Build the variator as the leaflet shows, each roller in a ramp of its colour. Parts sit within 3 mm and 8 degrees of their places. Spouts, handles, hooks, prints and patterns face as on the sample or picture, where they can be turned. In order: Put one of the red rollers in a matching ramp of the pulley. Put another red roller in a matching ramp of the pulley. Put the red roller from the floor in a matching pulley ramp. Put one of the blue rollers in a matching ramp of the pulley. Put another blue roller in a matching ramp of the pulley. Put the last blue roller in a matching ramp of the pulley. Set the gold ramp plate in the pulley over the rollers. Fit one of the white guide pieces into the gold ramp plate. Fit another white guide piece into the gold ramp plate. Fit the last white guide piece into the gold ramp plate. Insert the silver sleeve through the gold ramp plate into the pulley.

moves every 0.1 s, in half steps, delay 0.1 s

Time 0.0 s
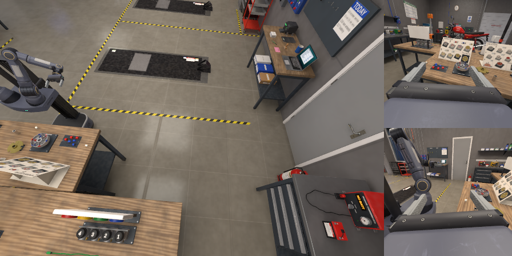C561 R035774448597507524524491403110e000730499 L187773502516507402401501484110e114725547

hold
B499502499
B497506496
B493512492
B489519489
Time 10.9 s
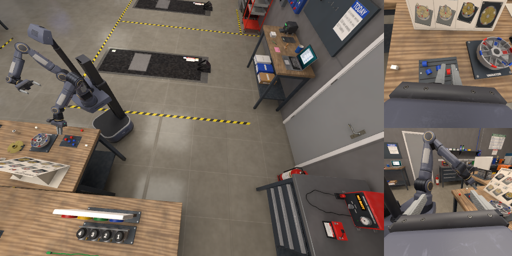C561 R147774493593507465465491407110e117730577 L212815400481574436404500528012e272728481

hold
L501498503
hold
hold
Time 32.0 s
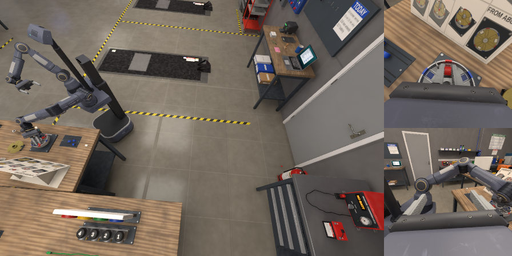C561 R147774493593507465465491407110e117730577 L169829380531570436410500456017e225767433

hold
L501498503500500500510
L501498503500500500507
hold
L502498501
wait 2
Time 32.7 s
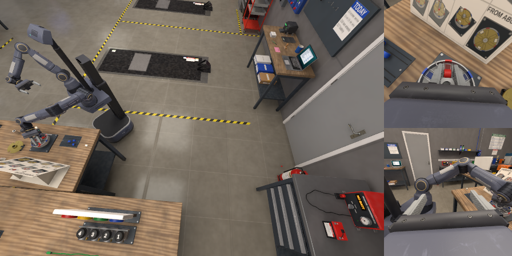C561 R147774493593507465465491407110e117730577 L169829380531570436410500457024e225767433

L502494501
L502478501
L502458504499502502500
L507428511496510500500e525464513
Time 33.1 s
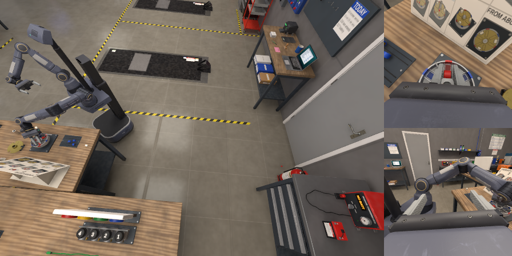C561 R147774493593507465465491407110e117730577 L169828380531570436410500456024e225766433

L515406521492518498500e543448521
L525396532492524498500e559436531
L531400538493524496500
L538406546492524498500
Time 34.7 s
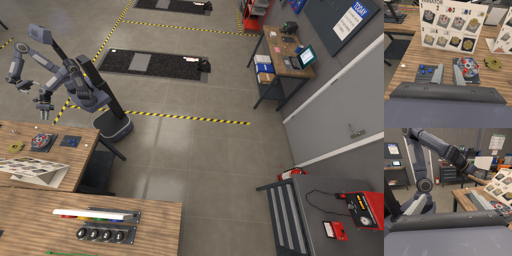C561 R147774493593507465465491407110e117730577 L200784420491555417401500511024e259719516

hold
L501502498
L500500500500500500500
hold
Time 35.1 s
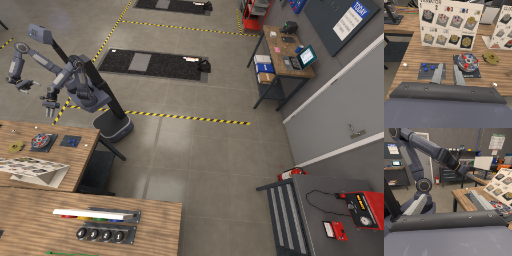C561 R147774493593507465465491407110e117730577 L205785425486553416401499516024e260722528

L502498501
hold
B499503501
B497508503
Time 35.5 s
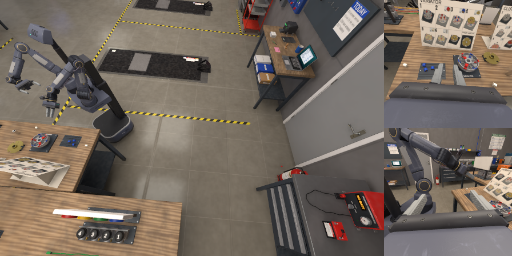C561 R147774493593507465465491407110e117730577 L204784425486553416401499516024e260722528

B495514505
B493519508
B491523509
B489528511
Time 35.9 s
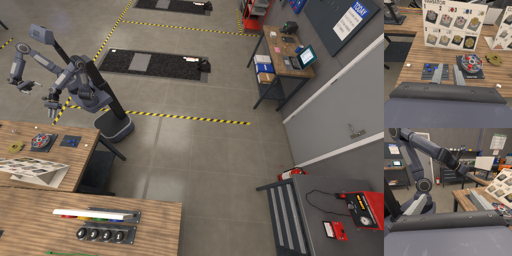C561 R155774490594507466467491406110e124730572 L213784423488553416401500514024e269722526

B487532513
B486537515
B484541517
B482546519
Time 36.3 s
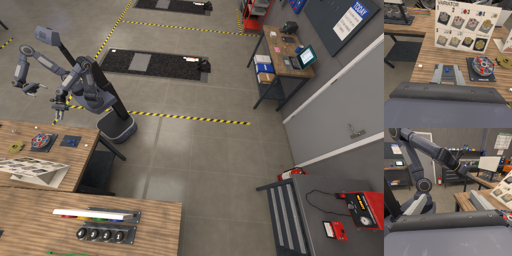C561 R169774485595507469470491405110e134730567 L229784419490553416401499511024e280722525

B481549520
B479553521
B478556522
B477559523
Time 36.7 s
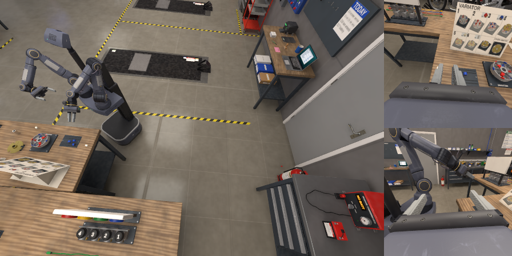C561 R194774476597507475476491403110e155730555 L258784414495553415400500505024e303722522

B476561525
B474564526
B473567527
B473568527
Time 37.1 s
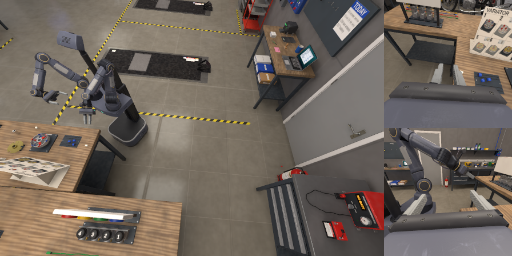C561 R230774466598507483484491402110e189730541 L299784410502553415400499497024e339722521

B472570528
B472570529
B470572530
B471570529
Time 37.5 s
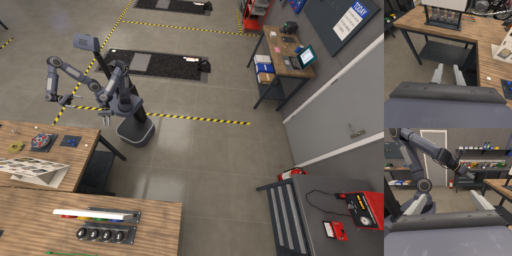C561 R263774459599507490491491401110e212730532 L336784408508553416401500490024e364722522

B471571528
B472571528
B472572529
B472569528
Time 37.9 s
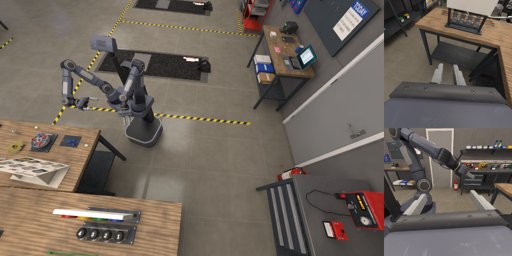C561 R302774455600507499499491400110e245730523 L379784411516553417402500481024e397722526

B472569528
B474565526
B475564526
B475562525
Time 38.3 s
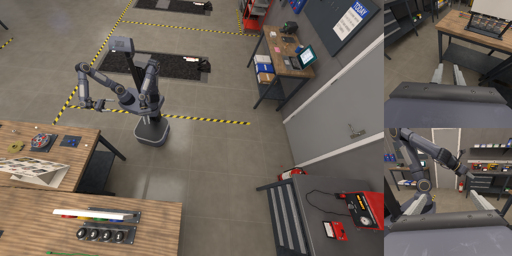C561 R340774454600507507507491401110e277730517 L420784416522553418404499474024e428722533

B477558523
B478555522
B479553522
B480550520
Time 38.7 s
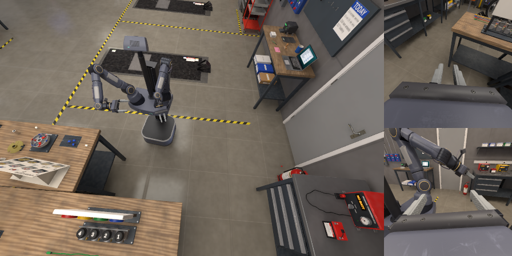C561 R371774456599507514514491401110e305730514 L454784423528553420406499467024e454722540

B483545518
B485540516
B486536515
B487533513
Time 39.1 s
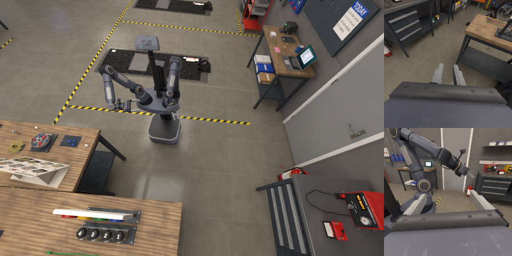C561 R397774459598507519520491402110e326730513 L481785430532553421408499462024e474722547

B489528511
B491523509
B493518507
B495512505
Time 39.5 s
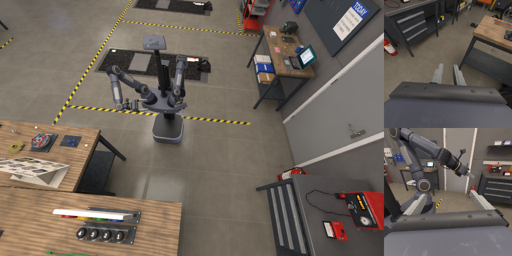C561 R412774461597507522523491403110e340730514 L498784436535553423409499459024e487722552

B497508503
hold
B501504502
B503508504
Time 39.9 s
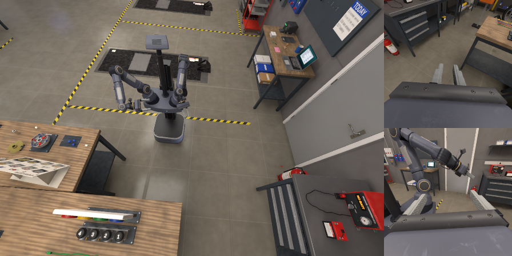C561 R417774462597507523524491403110e344730514 L502784438535553423409499458024e491722554

B504514506
B506519508
B507524510
B509530512
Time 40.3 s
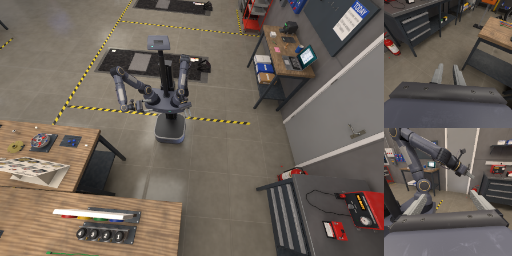C561 R423774460597507525525491404110e350730510 L509784437537553424410499456024e495722553

B510535514
B511540517
B512544519
B513549520
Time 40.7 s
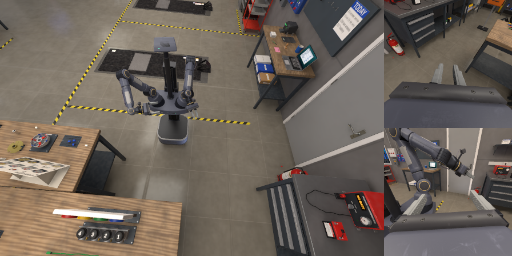C561 R443774453595507529530491405110e370730499 L530784434541553425412500452024e513722549

B514553521
B515557523
B516560525
B517563527
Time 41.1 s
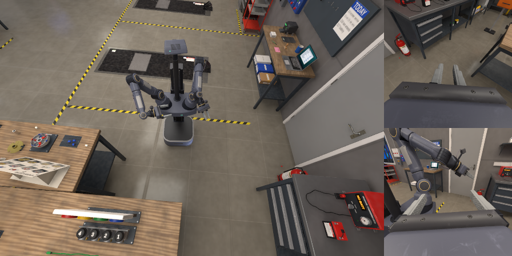C561 R467774447594507535535491407110e389730490 L555784433545553428415500447024e530722547

B517565527
B518568528
B519571529
B519571530
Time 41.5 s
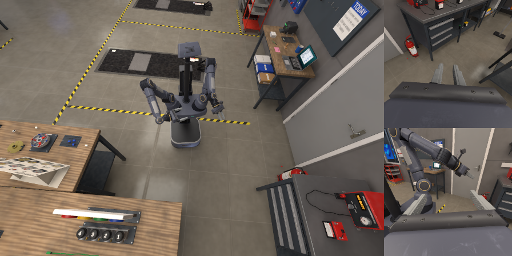C561 R501774441591507542542491410110e421730477 L590784434550553432420500441024e556722545

B519574531
B520574531
B520576531
B520576531
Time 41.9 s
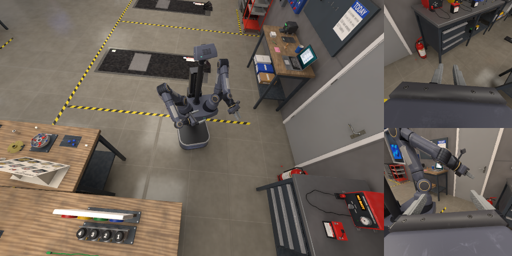C561 R540774437586507550550491414110e457730466 L630784438556553436425499434024e586722546

B520575531
B519573531
B519572530
B518571529
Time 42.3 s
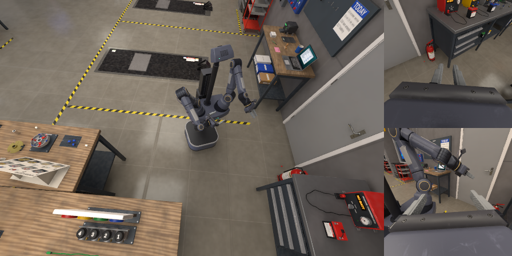C561 R581774436582507558558491419110e495730458 L670785445562553442431499427024e616722549

B518568528
B518566527
B517564526
B516559525
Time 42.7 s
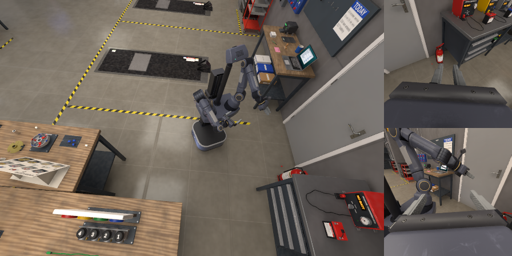C561 R618774439576507564564491424110e531730453 L706784456566553447438499422024e643722555

B515556524
B514553522
B513548520
B513545519
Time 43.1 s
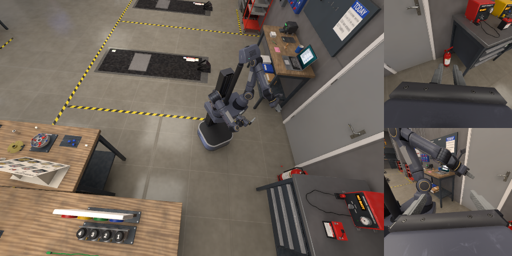C561 R652774445571507570570491429110e566730452 L738785468570553452444499417024e670722562

B512541517
B509535514
B508531513
B507525511
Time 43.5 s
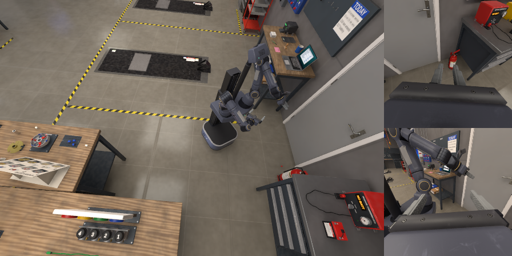C561 R671774449568507573573491432110e582730452 L756785475572553455448499415024e682722566

B506520508
B504514506
B503509504
hold
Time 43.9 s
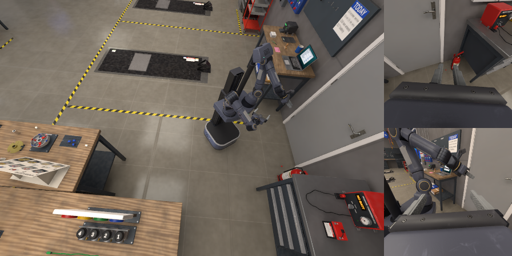C561 R682774452566507575575491434110e593730453 L766785481573553457450499414024e690722570

hold
hold
hold
hold
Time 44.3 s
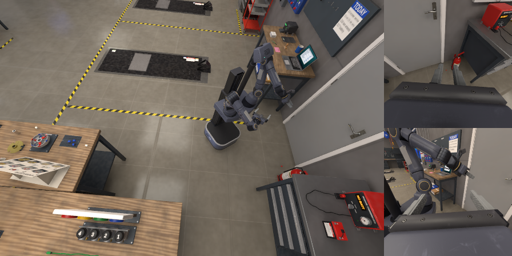C561 R683774452566507575575491435110e594730453 L767784481573553457450499413024e690722570

hold
B504502501
B512505501
B521509502
B529513504
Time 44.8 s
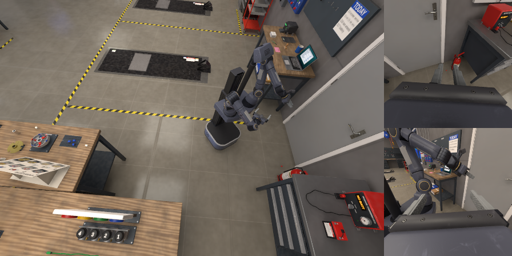C561 R685774450566507575575491435110e598730450 L769784480574553457450499413024e694722567

B537517505
B544520505
B550522506
B556525507
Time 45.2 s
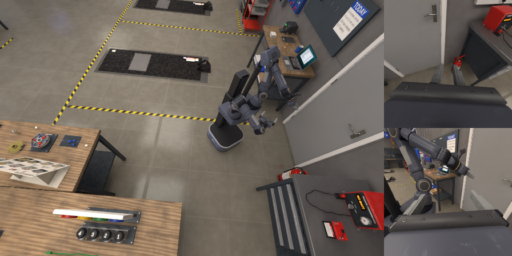C561 R698774442565507576576491436110e610730442 L782784472574553458451499413024e705722560

B559527508
B563528508
B565529508
B565529508
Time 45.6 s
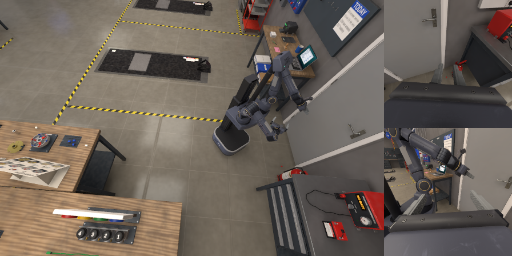C561 R722774427563507577577491437110e634730425 L805784460575553460453499412024e726722545

B565529508
B564529508
B561528508
B558526508
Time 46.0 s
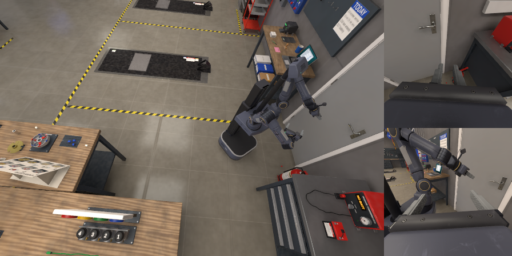C561 R749774411562507579579491439110e661730407 L832784446576553462455499411024e750722530

B553523507
B547521506
B539518505
B533515504
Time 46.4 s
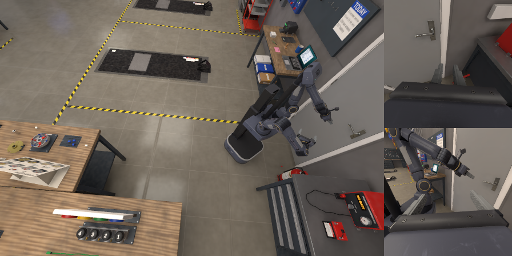C561 R772774399560507580580491441110e683730393 L854785435576553464457499410024e770722517

B525511503
B516507502
B508503501
hold
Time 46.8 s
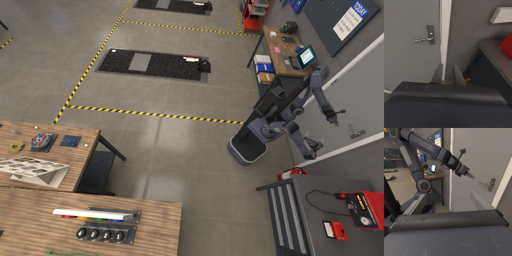C561 R784774393559507580581491442110e695730386 L865785430577553464458499409024e780722511

hold
hold
hold
hold
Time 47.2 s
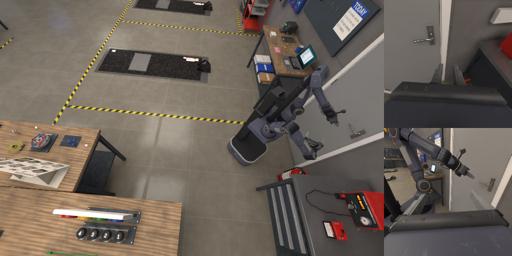C561 R784774393559507580581491442110e695730386 L865784430577553464458499409024e781722511

hold
hold
R499502502 L499502502
R499510502e500512500 L499510502e500512500
R499522502e500524500 L499522502e500524500
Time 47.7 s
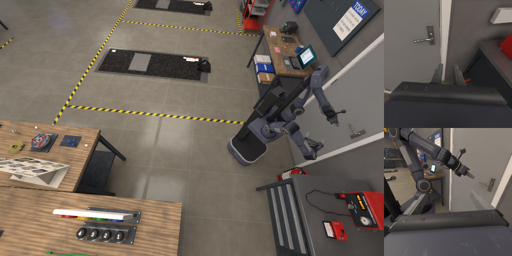C561 R784774393559507580581491442110e695730386 L865785430577553464458499409024e781722511

R499530502e499534502 L499532502e499536502
R499538502e499540502 L499538502e500540500
R499546502e501544498 L501546503e501542498
R501556503e501548494 L501554503e501542494
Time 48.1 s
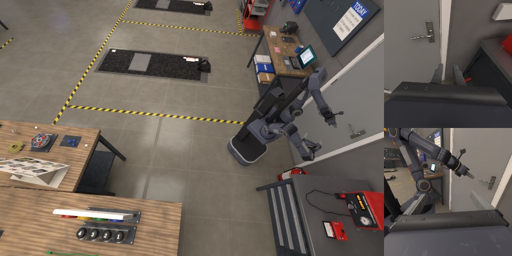C561 R784781393559507580581491442110e695736386 L865791430577553464458499409024e781728511

R501552503e501546494 L499554502e501542494
R499544502e501544498 L497546501e499542497
R499542502e499542502 L499542502e500542500
R499538502e499542502 L501538503e501544503
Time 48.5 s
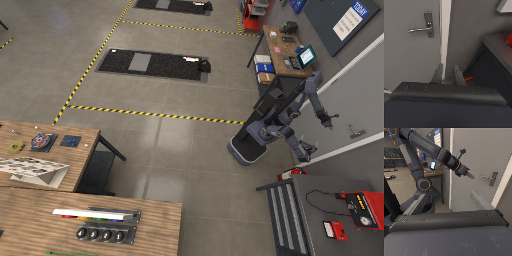C561 R784792393559507580581491442110e695746385 L865802430577553464458500409024e781737510

R499540502e499542502 L501538503e501542503
R499538502e501540503 L499538502e499542502
R499542502e500542500 L499542502e498542499
R499540502e499542502 L499540502e500542500
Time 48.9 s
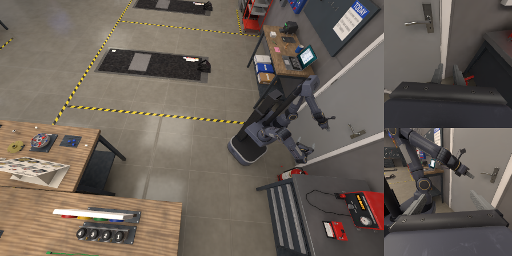C561 R784802393559507580581491442110e695757385 L865812430577553464458499409024e781748510

R499544502e500544500 L499544502e500542500
R501540503e499542502 L499540502e502544501
R501542503e500542500 L499542502e500544500
R499542502e500542500 L499542502e500542500
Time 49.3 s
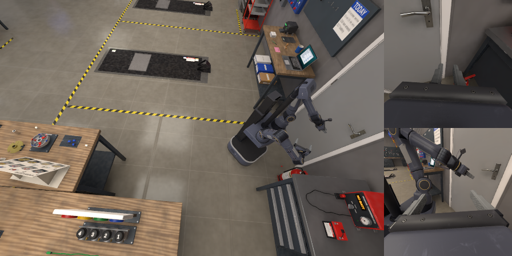C561 R784811393559507580581491442110e695766385 L865821430577553464458499409024e781757510

R499540502e499542502 L499542502e500542500
R499538502e499542502 L499540502e500542500
R499538502e499540502 L499538502e500542500
R499542502e500542500 L499540502e500542500
